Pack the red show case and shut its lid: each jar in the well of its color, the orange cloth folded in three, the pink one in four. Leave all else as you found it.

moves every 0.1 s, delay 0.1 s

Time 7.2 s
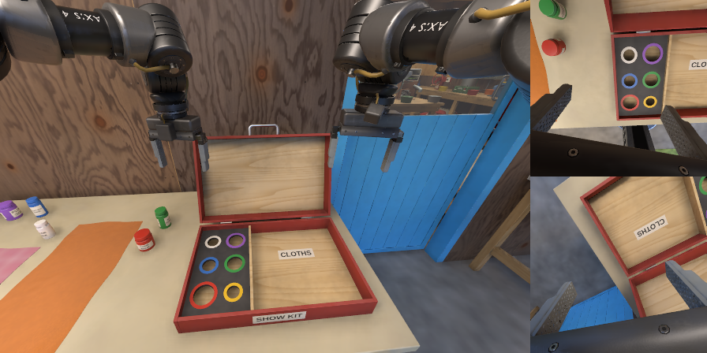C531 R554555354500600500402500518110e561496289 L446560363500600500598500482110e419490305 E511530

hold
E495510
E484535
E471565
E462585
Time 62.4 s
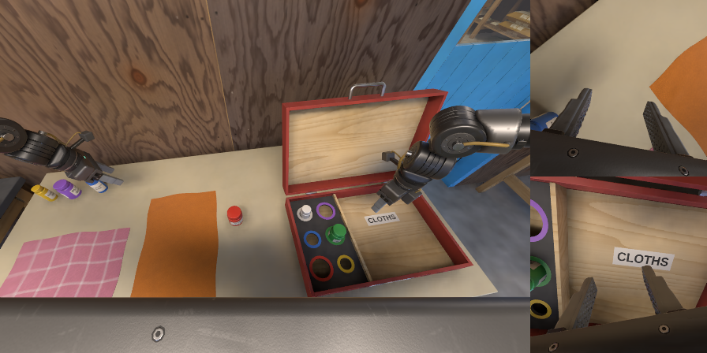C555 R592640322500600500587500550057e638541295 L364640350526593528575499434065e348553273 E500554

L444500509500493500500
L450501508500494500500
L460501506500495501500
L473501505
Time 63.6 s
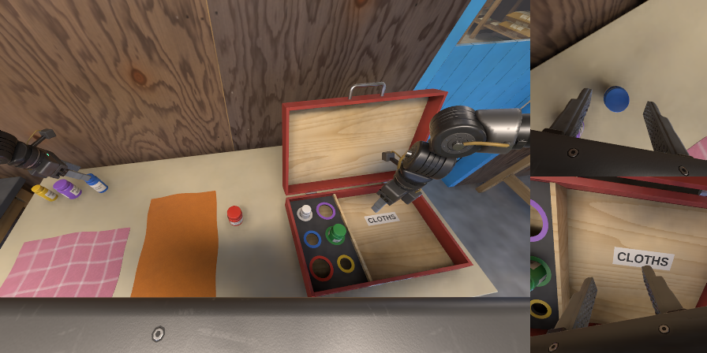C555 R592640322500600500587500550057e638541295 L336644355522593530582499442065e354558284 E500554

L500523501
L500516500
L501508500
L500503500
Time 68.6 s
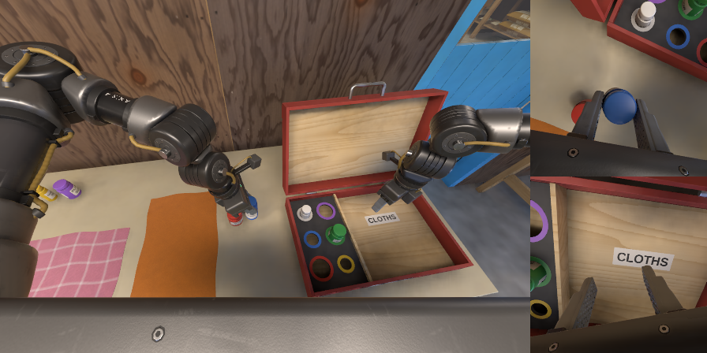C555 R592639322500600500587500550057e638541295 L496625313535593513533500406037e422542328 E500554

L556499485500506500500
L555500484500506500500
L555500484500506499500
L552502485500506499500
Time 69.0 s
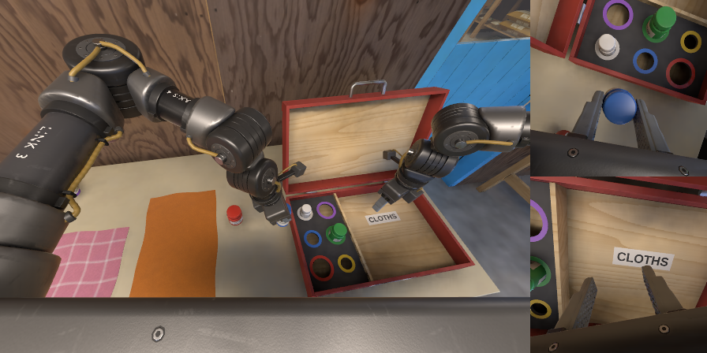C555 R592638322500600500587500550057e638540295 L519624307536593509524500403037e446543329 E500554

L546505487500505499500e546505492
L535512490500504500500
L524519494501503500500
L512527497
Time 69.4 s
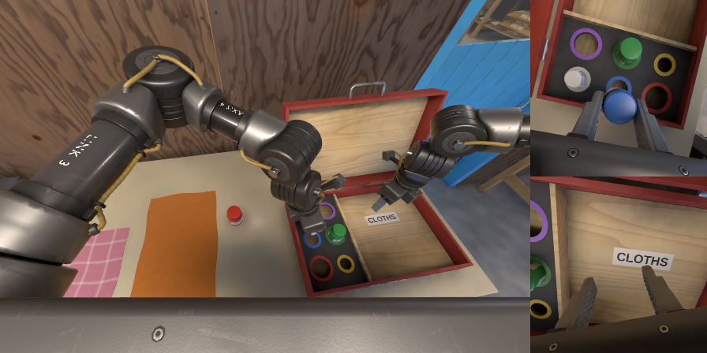C555 R592640322500600500587500550057e638541295 L537629302536593507517500402037e462548326 E500554

L504527500
L499522500
L499513500
L499506500
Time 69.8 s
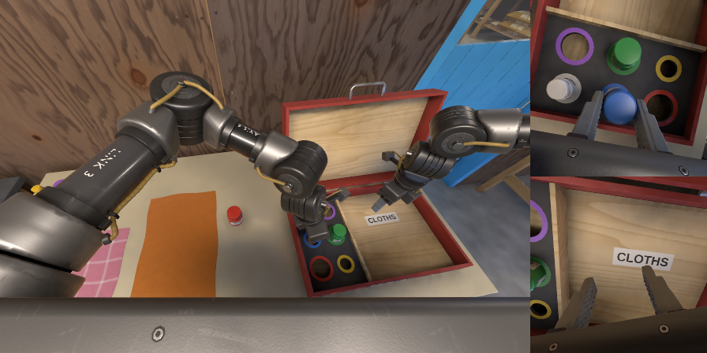C555 R592640322500600500587500550057e638541295 L539639301536593507517501401037e463556325 E500554

hold
hold
hold
L500500499
L500501499
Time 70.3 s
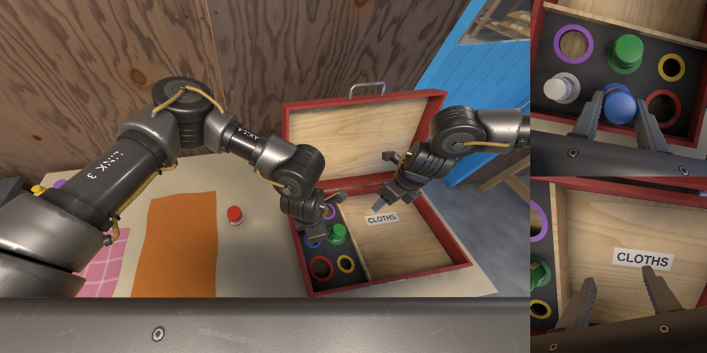C555 R592640322500600500587500550057e638541295 L539640302536593507517501401037e463556325 E500554

L500502499
L499504499
L499507499
L499510500
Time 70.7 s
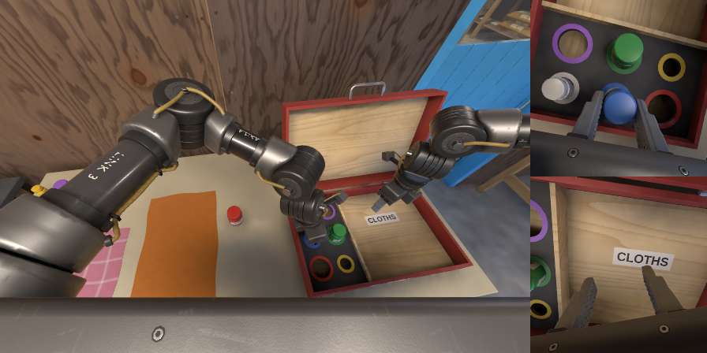C555 R592640322500600500587500550057e638541295 L539642301536593507517501401037e463558325 E500554

L499513500
L499515500
L500515499e500510499
L500513500e500508499
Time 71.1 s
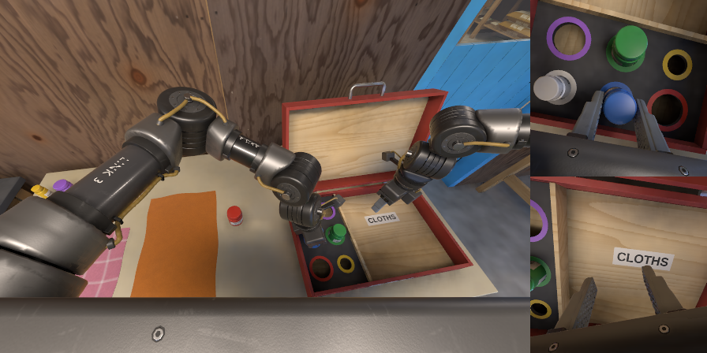C555 R592640322500600500587500550057e638541295 L539647301536593507517501401037e463562325 E500554

L500510499e499506500
L500506499
hold
hold
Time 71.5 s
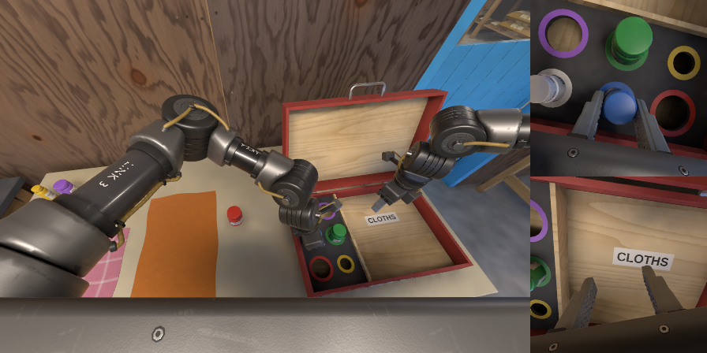C555 R592640322500600500587500550057e638541295 L539651301536593507517501401037e463565324 E500554

L500500501500500500514
hold
hold
hold
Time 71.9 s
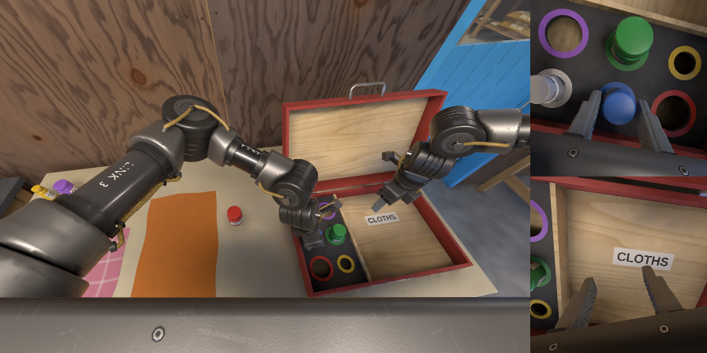C555 R592640322500600500587500550057e638541295 L539651301536593507517501401049e463565324 E500554

hold
L499496499
L499490500
L496479501
L492470502499499500500
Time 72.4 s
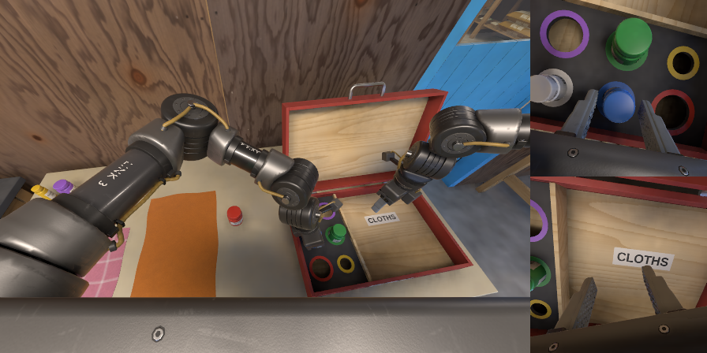C555 R592640322500600500587500550057e638541295 L539648301536593507517501401051e462562325 E500554

L479471506500496500500
L466479510500493500523e470480510
L454491514500491500500e459489510
L446498517500489500500e451494509
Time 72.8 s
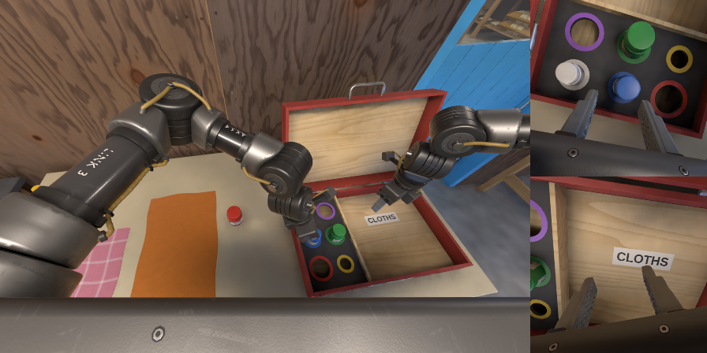C555 R592640322500600500587500550057e638541295 L528638304536593509523501403051e451554328 E500554

L442502518500488500500e445498507
L441502518500488500500e442499503
L442501517500489500500e440498500
L441502517499489500500e438498494
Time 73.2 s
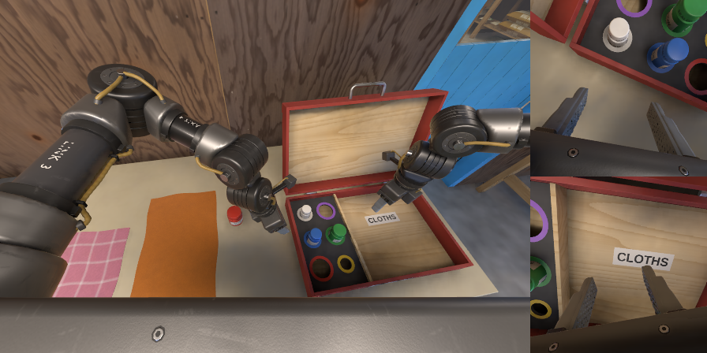C555 R592639322500600500587500550057e638541295 L505638311535593515539501408074e428553329 E500554

L442501517500488500500e439499490
L442501517500488500500e437499486
L443501518500489500500
L441504517499488501500
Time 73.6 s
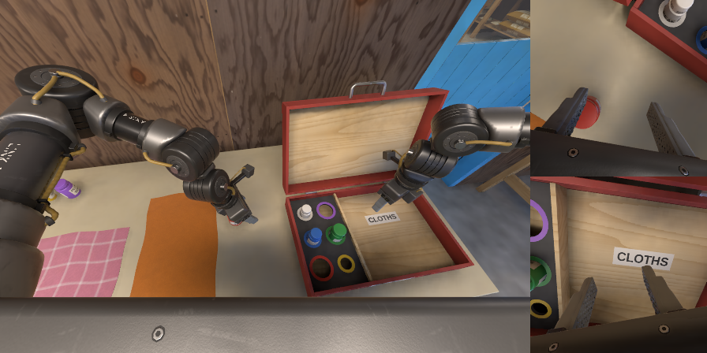C555 R592639322500600500587500550057e638541295 L481639318532593520554500416074e401553323 E500554

L442501517500488501500
L443501517500489500500
L442501517500489500500
L442501518500488500500e451496462
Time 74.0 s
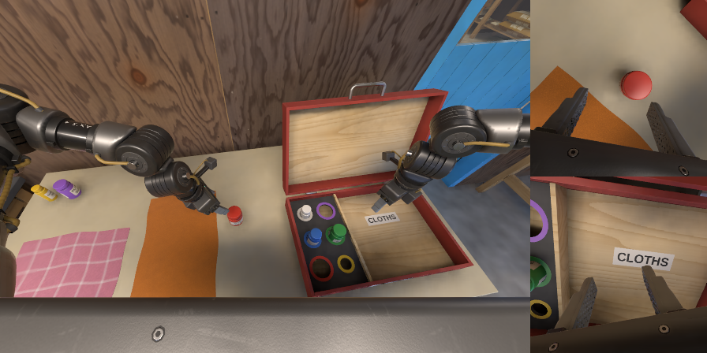C555 R592640322500600500587500550057e638541295 L457640325528593525567500426074e377553310 E500554

L442501518500488500500
L442501518500488500500
L441502517500488501500
L443502516500489501500
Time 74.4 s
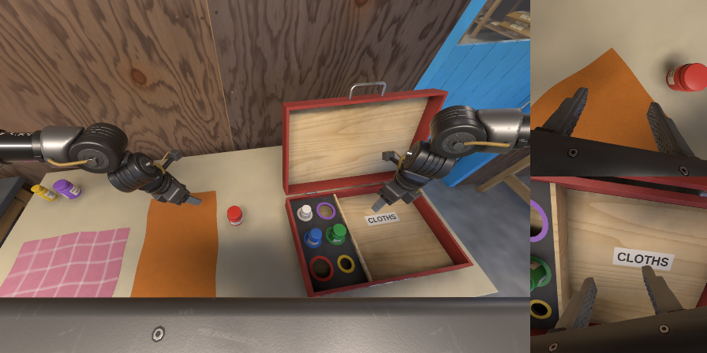C555 R592639322500600500587500550057e638541295 L433640333524593529579499438074e360552293 E500554

L442501517500489500500
L442501518500488500500e478498468
L442501517501488500500e484495472
L442501517501488500500
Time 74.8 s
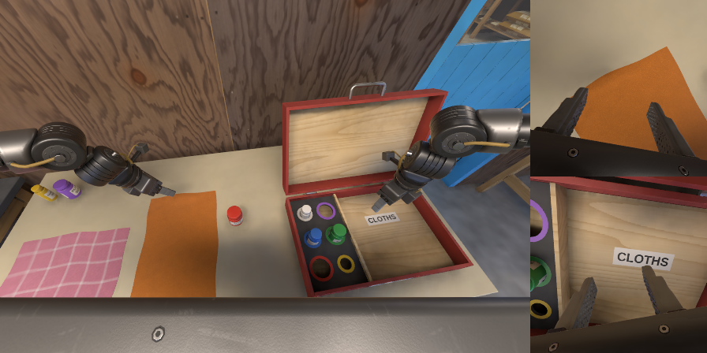C555 R592639322500600500587500550057e638541295 L409641340518593532587499452074e352552280 E500554

L442501517500488501500
L443501516500489501500
L441501515500489500500
L442502513500488500500
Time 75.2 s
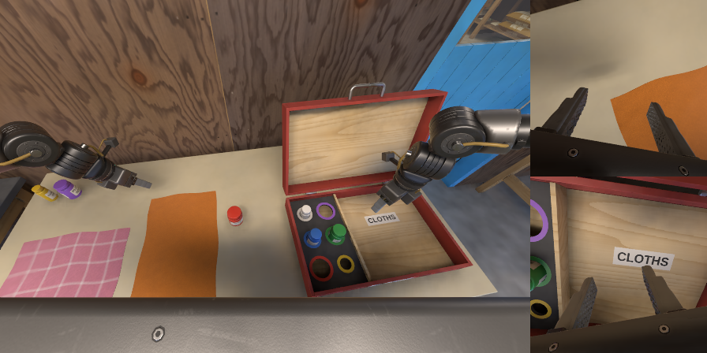C555 R592640322500600500587500550057e638541295 L385642347513593535594500467074e348552272 E500554

L442501510500488500500
L441501507500488501500
L439501505500488501500e497499495
L440501503500488500500e499499496
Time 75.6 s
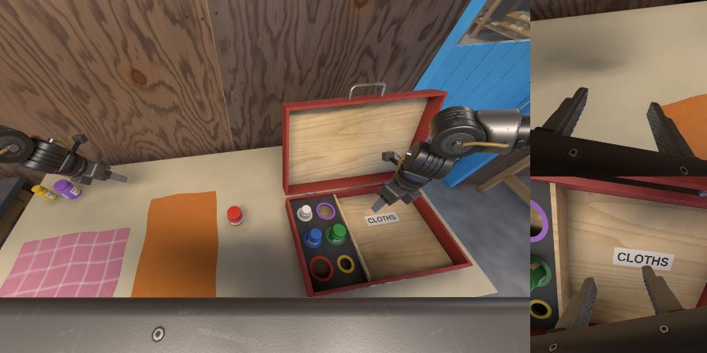C555 R592640322500600500587500550057e638541295 L361642350507593536599499483074e346553269 E500554

L440500501501488500500e498501497
L440501499500488501500e500501502
L439502499500489501500e503502506
L441501500500489501500
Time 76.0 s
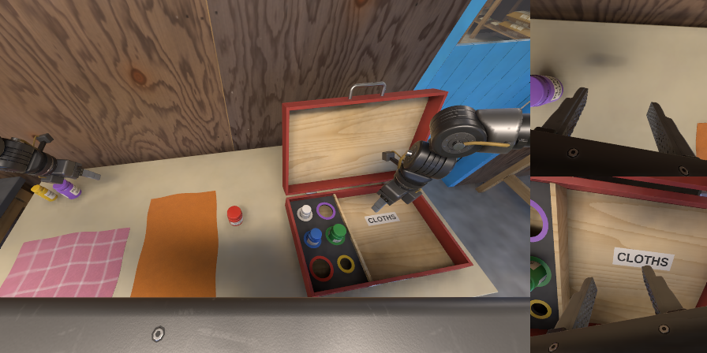C555 R592640322500600500587500550057e638541295 L336642351501593537600499500074e347553270 E500554

L445501499500489500500
L453501500500490500500
L466501500500493501500
L479500500500496501500
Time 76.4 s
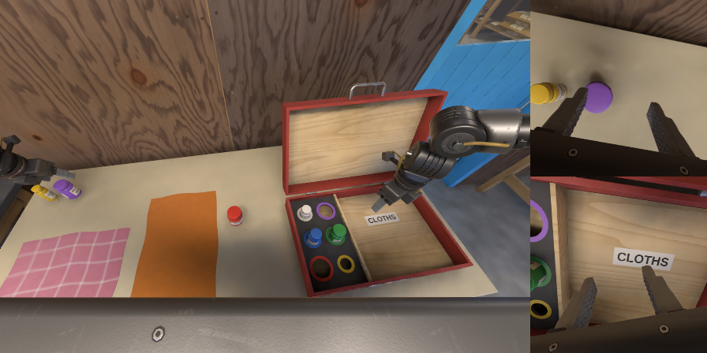C555 R592640322500600500587500550057e638541295 L314643350496593537599499514074e350556276 E500554

L490500500
hold
hold
hold
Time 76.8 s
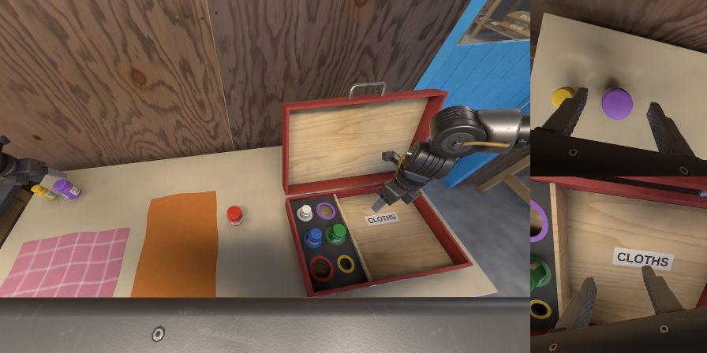C555 R592640322500600500587500550057e638541295 L310643350495593536599499516074e351556278 E500554

L501508499
L502516498
L502524497
L501526498
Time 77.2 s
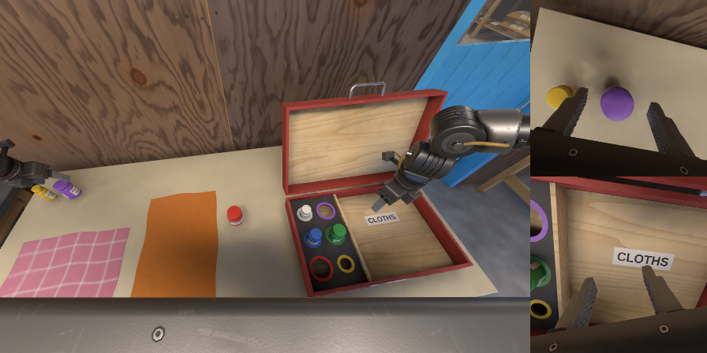C555 R592640322500600500587500550057e638541295 L311649350494593536599500516074e351560278 E500554

L501523499
L500517499
L500508500
hold
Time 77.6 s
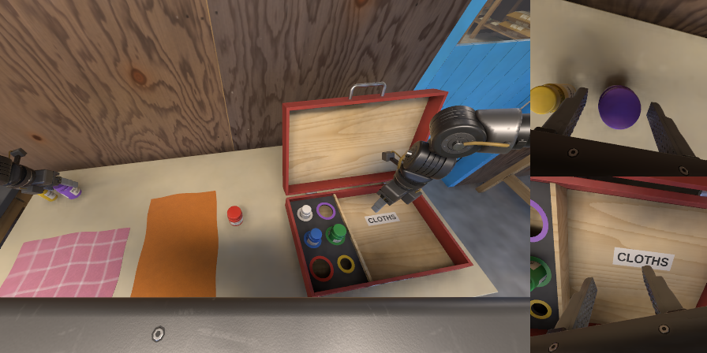C555 R592640322500600500587500550057e638541295 L311656349495593536599500516074e353564280 E500554

L500500500
L500500500500500500460
L500500500500500500460
L500499500500500500460
hold
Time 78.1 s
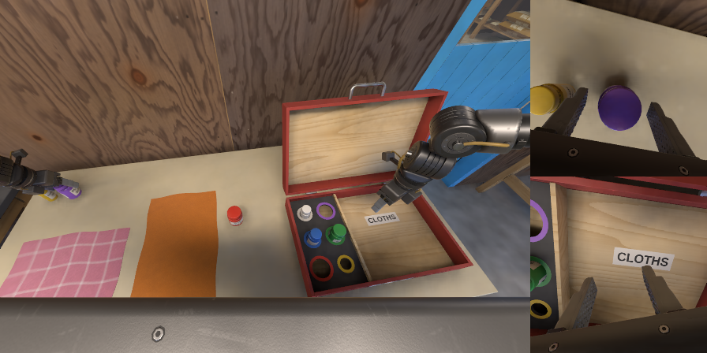C555 R592640322500600500587500550057e638541295 L311656350495593536599500516060e353565280 E500554

L500500500500500500460
L500500499500500500460
L500500500500500500490
L500498500500500500490
L500493500500500500490
